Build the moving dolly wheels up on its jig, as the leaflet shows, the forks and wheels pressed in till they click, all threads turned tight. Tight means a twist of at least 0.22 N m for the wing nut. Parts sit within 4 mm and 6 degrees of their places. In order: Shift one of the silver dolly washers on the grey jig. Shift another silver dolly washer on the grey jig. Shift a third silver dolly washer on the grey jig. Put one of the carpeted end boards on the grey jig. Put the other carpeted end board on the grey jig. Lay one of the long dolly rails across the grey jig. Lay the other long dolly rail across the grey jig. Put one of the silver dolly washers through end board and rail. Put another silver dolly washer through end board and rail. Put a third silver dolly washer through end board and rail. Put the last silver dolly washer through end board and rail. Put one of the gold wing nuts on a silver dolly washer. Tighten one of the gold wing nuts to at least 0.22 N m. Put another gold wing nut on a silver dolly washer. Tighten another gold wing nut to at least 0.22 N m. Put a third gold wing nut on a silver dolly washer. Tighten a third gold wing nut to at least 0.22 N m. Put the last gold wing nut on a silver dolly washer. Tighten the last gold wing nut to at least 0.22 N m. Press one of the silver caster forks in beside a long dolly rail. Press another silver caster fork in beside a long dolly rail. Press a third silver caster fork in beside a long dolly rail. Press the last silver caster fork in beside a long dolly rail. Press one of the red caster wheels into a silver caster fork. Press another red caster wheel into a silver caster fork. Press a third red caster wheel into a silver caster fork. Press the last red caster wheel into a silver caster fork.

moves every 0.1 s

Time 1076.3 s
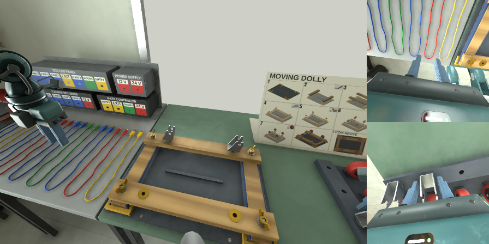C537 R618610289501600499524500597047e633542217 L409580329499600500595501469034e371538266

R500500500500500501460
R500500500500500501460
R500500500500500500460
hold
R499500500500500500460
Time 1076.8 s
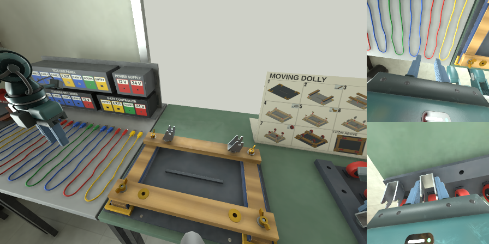C537 R618610289501600499524501597033e633542217 L409580329499600500595501469034e371538266

R500500500500500500465
hold
R500500500
R500496500
R500489500
R500484500
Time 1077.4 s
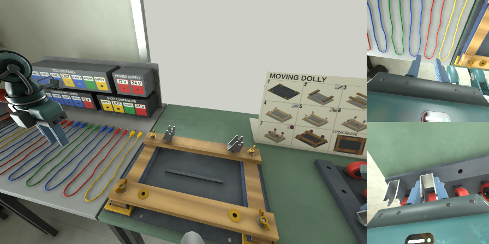C537 R618607289501600499524501597033e633542217 L409580329499600500595501469034e370538266

R500482500
R500485500
R500492500
R500498500
hold
hold
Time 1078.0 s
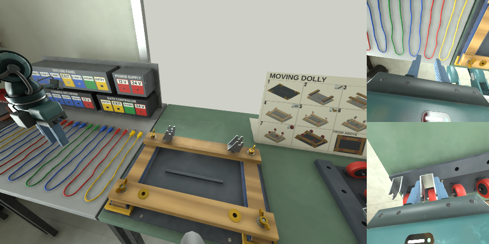C537 R618602289500600499524501597033e633541216 L409580329499600500595501469034e370538266

R492491501
R481482502
R465476504
R451477505
R442480506
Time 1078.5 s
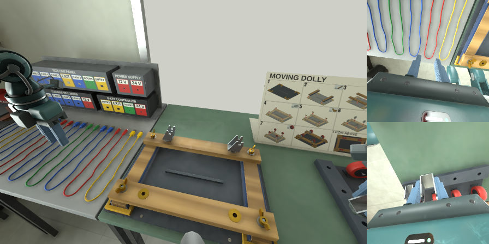C537 R604594290501600500524500597033e633542222 L409580329499600500595501469034e370538266

R439483507
R438486507e498496554 Le501500500
R436489507e493492560 Le501500500
R436491507
R436492507499500501500
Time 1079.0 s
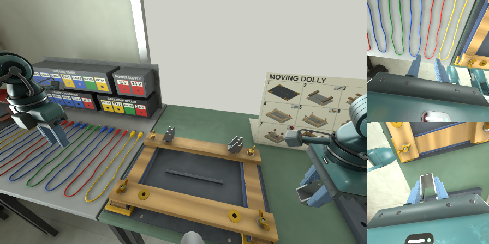C537 R568587295501600500524500597033e631541251 L409581329499600500595501469034e370539266

R435493507
R436495507e464490566
R436496507
R435497508
R434498508
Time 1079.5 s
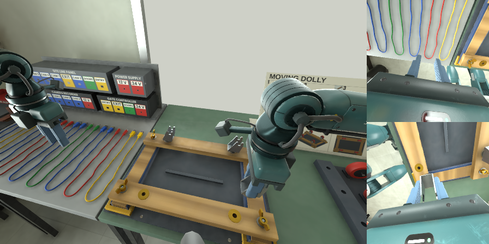C537 R538585298500600499524501597033e611536285 L409581329499600500595501469034e370539266

R435500508
R436501508
R435503508501500501500e437496531
R434505508e438495524
R435507508
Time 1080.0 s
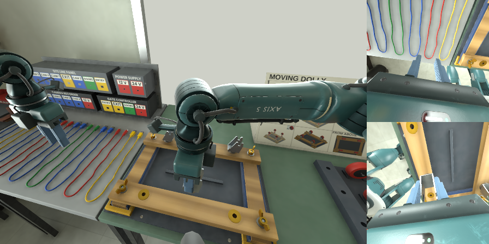C537 R500586303500600499523500597033e578534304 L409581329499600500595501469034e371539266

R436509509
R438512509
R446516508
R458518506
R473515505
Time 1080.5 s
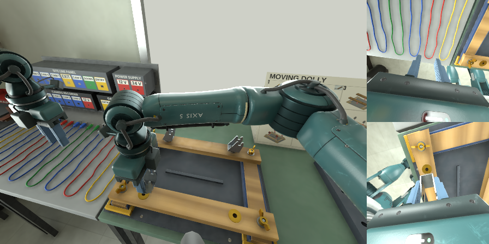C537 R473593306500600500523500597033e549537307 L409581329499600500595501469034e371539266

R485511504
R494506503
hold
hold
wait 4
R500501500
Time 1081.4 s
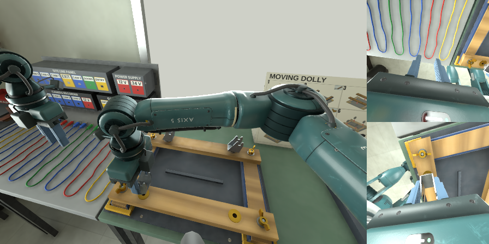C537 R471595307499600500523500597033e546538307 L409581329499600500595501469034e371539266

R500503500
R500505500500500501500
R500506500
R500506500
R500505500
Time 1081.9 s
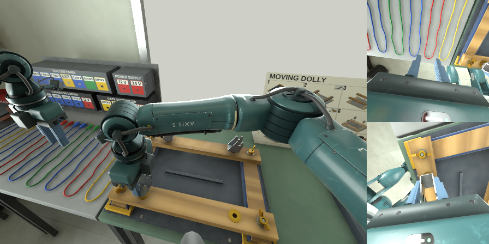C537 R471598307498600500523500597033e546540307 L409581329499600500595501469034e371539266

R500505500
R500506500
R500507500
R500506500
R500504500
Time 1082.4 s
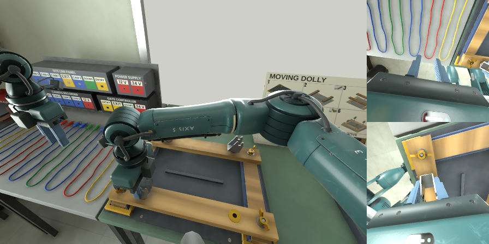C537 R471601307499600500523500597033e546541307 L409581329499600500595501469034e371539266

R500502500
hold
hold
R500505500
R500510501
R500514501
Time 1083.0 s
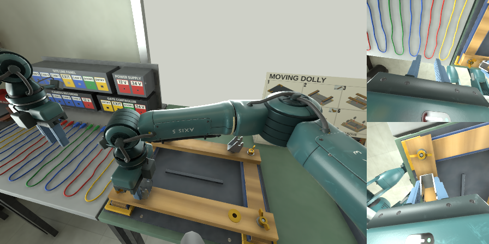C537 R470602307499600500523500597033e546542307 L409581329499600500595501469034e370539266

R500519501
R500519501500500500500
R500517501
R501509500
R501502500
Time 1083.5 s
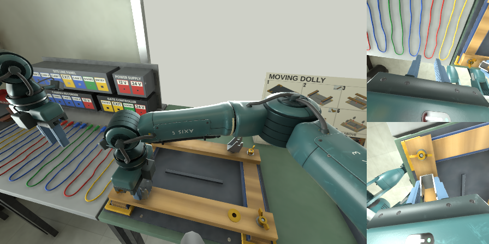C537 R470603307498600501524500597033e546542307 L409581329499600500595501469034e370539267

R501499500
R501496500
hold
hold
hold
R500500500500500500500
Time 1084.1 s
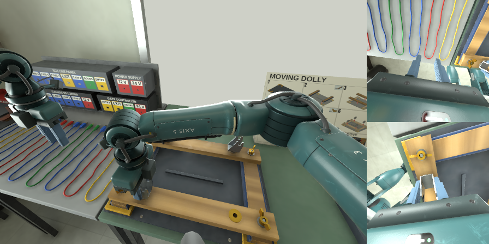C537 R471603306498600500524500597033e546542307 L409580329499600500595501469034e371539266

hold
hold
hold
R500500500
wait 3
R500500500500500500514
hold
hold
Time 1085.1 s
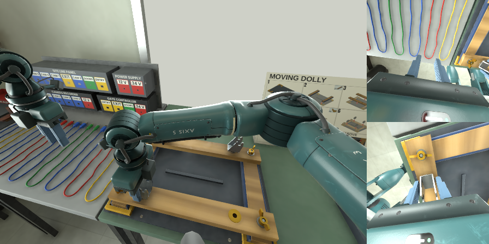C537 R470603307498600501524500597041e546542307 L409581329499600500595501469034e371539266

hold
R500497500
R500486500500500499500
R501475500
R503470500
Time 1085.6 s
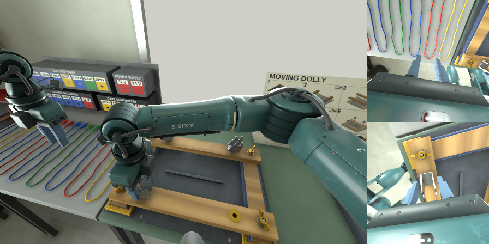C537 R470599307499600501524500597047e546539307 L409581329499600500595501469034e371539266

R510471502
R527473507
R544477509
R557482506
R563486501
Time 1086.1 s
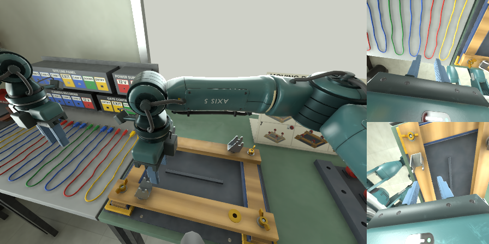C537 R487584309498600501524499597047e563533307 L409581329499600500595501469034e371539266

R566491495499499499500
R567493492
R568496489
R568498486
R567500484
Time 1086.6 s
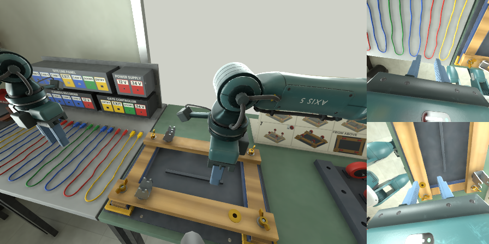C537 R522581305499600501523500597047e596534296 L409581329499600500595501469034e371539266

R567502483
R567503483
R566504482e551507438
R566506480e545507430
R566507479e537508424
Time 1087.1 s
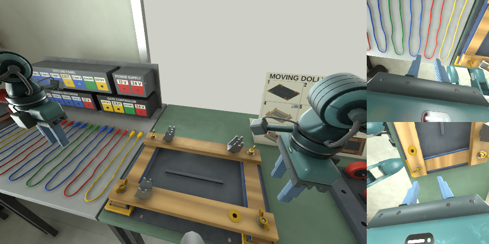C537 R556582295499600500523500597047e625538266 L409581329499600500595501469034e371539266

R565508478499500498500
R565509477
R564511476
R562513473
R559516470
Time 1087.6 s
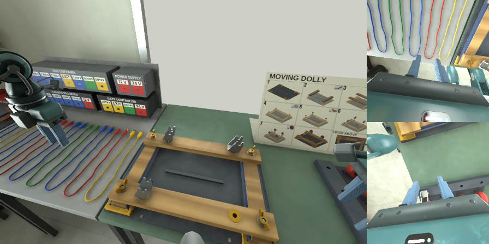C537 R590587283500600499523500597047e633542223 L409581329499600500595501469034e370539266

R554518467e484504426 Le500499500
R545520468e482503439
R535520473e482502453 Le500499500
R524516483
R514511492
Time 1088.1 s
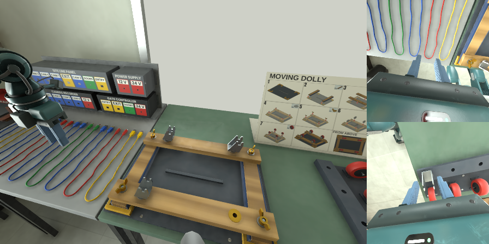C537 R611596268501600499523501597047e625543195 L409580329499600500595501469034e371539266

R506506497500501500500
hold
hold
hold
hold
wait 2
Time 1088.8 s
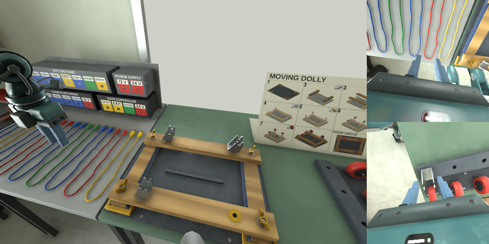C537 R613598267501600499524501597047e625543194 L409580329499600500595501469034e371539266

R499510500
R499519500
R499524499
R500523500
R500518500
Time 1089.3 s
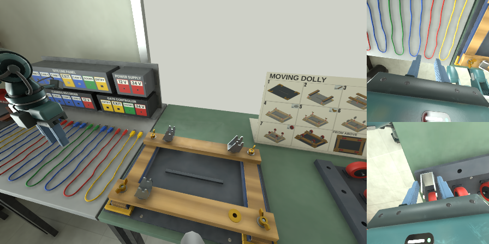C537 R612607267501600499524501597047e625542194 L409580329499600500595501469034e371539266

R500511500e501502500
R500505500e501504499
hold
hold
R500500500500500500460
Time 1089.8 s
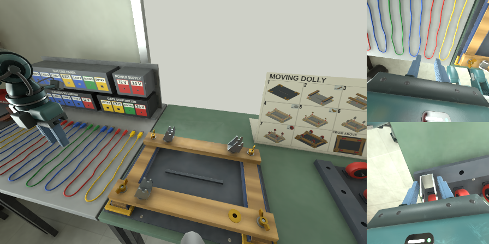C537 R612610267501600499524501597045e625543195 L409581329499600500595501469034e371539266

R500500500500500500460
R500500500500500500460
hold
R500498500
R500493500
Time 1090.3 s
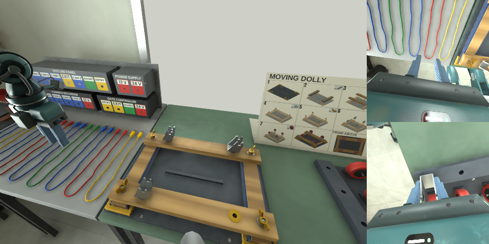C537 R612609267501600499524501597033e625543195 L409581329499600500595501469034e370539266

R500486500
R500482500
R500482500
R500489500
hold
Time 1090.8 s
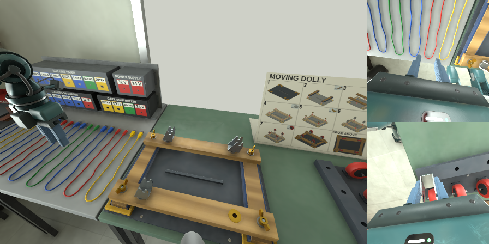C537 R612602267501600499524501597033e625543194 L409581329499600500595501469034e370539266

R500499500
hold
R499498501
R495492508
R489485517
R482481526
R474481532
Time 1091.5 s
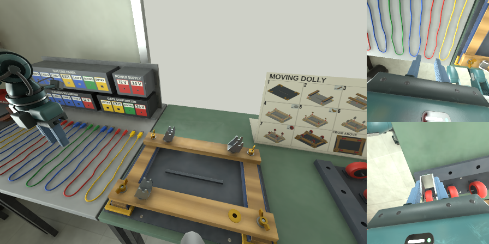C537 R608597273501600499524501597033e628543202 L409581329499600500595501469034e370539266

R461482534
R449483532
R442485528
R439487524
R437490520500499501500e492495575
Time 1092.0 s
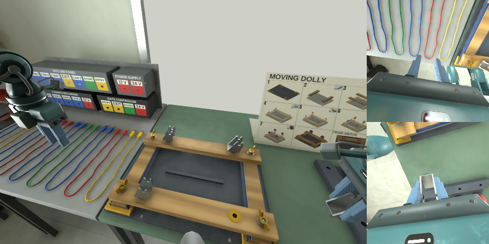C537 R582589289501600499524500597033e634542236 L409581329499600500595501469034e370539266

R435494518e484491576
R435498514e477493574
R435501510e469494571
R438505504
R445509499
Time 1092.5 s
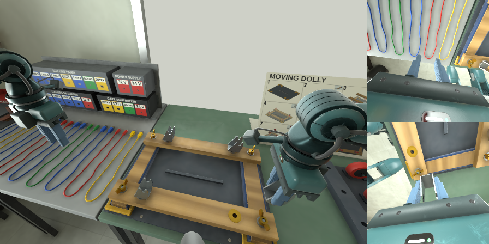C537 R549588296501600500523500597033e620539274 L409581329499600500595501469034e371539266

R454513492
R463515488501500501500
R476514491
R486511496
R495506499
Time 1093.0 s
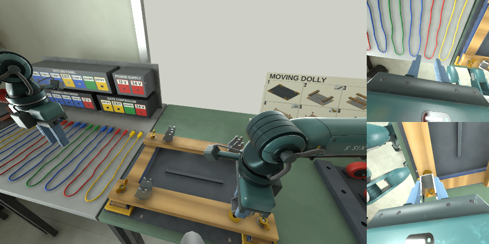C537 R532595292500600501523499597033e607541289 L409581329499600500595501469034e371539266

hold
hold
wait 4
R500501501
R500503500
R500505500499501500500
